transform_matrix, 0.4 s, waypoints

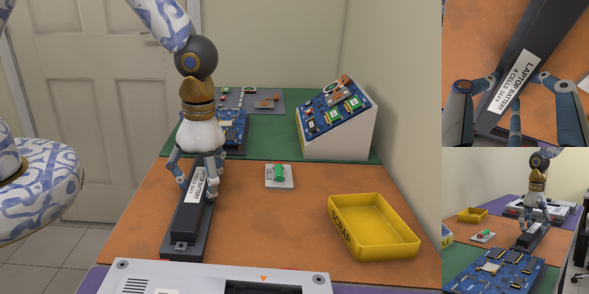R 466 -110 39, 0 0 -100, 92 -40 0, 55, tips 0 -36 147, 31 18 146, -30 18 147. Camera 339 -674 411, 25 86 -45, 96 -29 -2
matrix: 0.402 0.916 0.000 0.466 0.916 -0.402 0.001 -0.110 0.001 0.000 -1.000 0.039; gripper: 0.055; thumb: 0.000 -0.036 0.147; index: 0.031 0.018 0.146; middle: -0.030 0.018 0.147

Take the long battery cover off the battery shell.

matrix: 0.402 0.916 0.001 0.467 0.916 -0.402 0.000 -0.110 0.001 0.001 -1.000 0.039; gripper: 0.011; thumb: 0.000 -0.011 0.138; index: 0.004 0.002 0.135; middle: -0.003 0.001 0.134
